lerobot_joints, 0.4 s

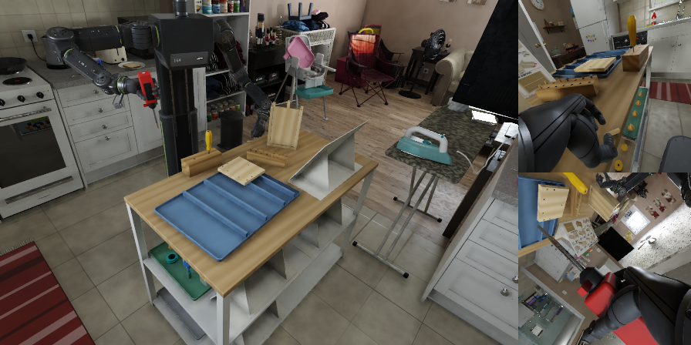R joints 85 91 -104 115 28 27 -39, 516 -300 1236, 99 17 -2, -17 99 0, 30, tips 12 -1 106, 22 45 100, 4 38 100, -12 39 99, -24 48 90. L joints -23 29 8 91 82 -60 -48, 301 278 831, -20 -43 -88, -88 48 -3, 8, tips 14 -24 91, 15 -54 92, 6 -36 62, -8 -34 55, -18 -33 50. Torso joints 892. Base. Camera 1570 -584 1646, -66 49 -57, 55 83 7
{"right_j1.pos": 85.4, "right_j2.pos": 90.6, "right_j3.pos": -104.4, "right_j4.pos": 114.8, "right_j5.pos": 27.8, "right_j6.pos": 26.8, "right_j7.pos": -38.9, "right_grip.pos": 38, "right_thumb_x.pos": 12.2, "right_thumb_y.pos": -1.3, "right_thumb_z.pos": 105.7, "right_index_x.pos": 21.9, "right_index_y.pos": 45.3, "right_index_z.pos": 100.0, "right_middle_x.pos": 3.8, "right_middle_y.pos": 37.9, "right_middle_z.pos": 99.7, "right_ring_x.pos": -12.0, "right_ring_y.pos": 39.5, "right_ring_z.pos": 98.6, "right_little_x.pos": -24.2, "right_little_y.pos": 48.2, "right_little_z.pos": 89.6, "left_j1.pos": -23.4, "left_j2.pos": 29.1, "left_j3.pos": 7.7, "left_j4.pos": 90.6, "left_j5.pos": 82.0, "left_j6.pos": -60.0, "left_j7.pos": -48.4, "left_grip.pos": 10, "left_thumb_x.pos": 14.4, "left_thumb_y.pos": -24.4, "left_thumb_z.pos": 90.8, "left_index_x.pos": 14.8, "left_index_y.pos": -54.1, "left_index_z.pos": 91.6, "left_middle_x.pos": 5.6, "left_middle_y.pos": -36.5, "left_middle_z.pos": 62.0, "left_ring_x.pos": -8.2, "left_ring_y.pos": -33.7, "left_ring_z.pos": 55.2, "left_little_x.pos": -18.2, "left_little_y.pos": -33.0, "left_little_z.pos": 49.8, "t1.pos": 892.0, "forward.pos": 0.0, "left.pos": 0.0, "turn_left.pos": 0.0}

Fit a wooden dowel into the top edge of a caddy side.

{"right_j1.pos": 85.4, "right_j2.pos": 90.7, "right_j3.pos": -104.3, "right_j4.pos": 114.9, "right_j5.pos": 27.5, "right_j6.pos": 26.6, "right_j7.pos": -38.5, "right_grip.pos": 19, "right_thumb_x.pos": 9.7, "right_thumb_y.pos": 22.8, "right_thumb_z.pos": 107.8, "right_index_x.pos": 16.3, "right_index_y.pos": 31.6, "right_index_z.pos": 92.8, "right_middle_x.pos": 4.6, "right_middle_y.pos": 31.4, "right_middle_z.pos": 94.8, "right_ring_x.pos": -8.5, "right_ring_y.pos": 31.6, "right_ring_z.pos": 93.2, "right_little_x.pos": -20.3, "right_little_y.pos": 41.5, "right_little_z.pos": 86.5, "left_j1.pos": -20.4, "left_j2.pos": 29.6, "left_j3.pos": 4.2, "left_j4.pos": 90.1, "left_j5.pos": 78.6, "left_j6.pos": -60.5, "left_j7.pos": -46.4, "left_grip.pos": 10, "left_thumb_x.pos": 14.5, "left_thumb_y.pos": -24.3, "left_thumb_z.pos": 90.9, "left_index_x.pos": 14.8, "left_index_y.pos": -54.2, "left_index_z.pos": 92.1, "left_middle_x.pos": 5.6, "left_middle_y.pos": -36.6, "left_middle_z.pos": 61.4, "left_ring_x.pos": -8.2, "left_ring_y.pos": -33.7, "left_ring_z.pos": 55.3, "left_little_x.pos": -17.4, "left_little_y.pos": -32.7, "left_little_z.pos": 50.1, "t1.pos": 892.1, "forward.pos": 0.1, "left.pos": -0.2, "turn_left.pos": 0.0}
